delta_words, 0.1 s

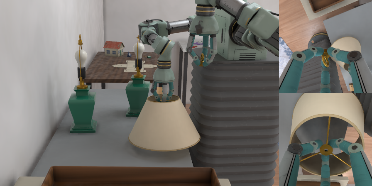R 107 495 1459, 0 100 0, 90 0 -44, 18, tips 0 -16 146, 15 8 146, -16 9 147. L 209 248 1138, 0 100 -1, -99 0 -16, 11, tips 0 13 146, 11 -7 146, -13 -8 146. Base. Camera 1421, 0 30 95, 100 -1 0

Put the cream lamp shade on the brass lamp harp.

R left 10 up 35 away 10 tipaway 0 close 1t500500500i499500500m500500500 L right 0 tipaway 0 close 11t498488493i483506490m518512488 B500500500
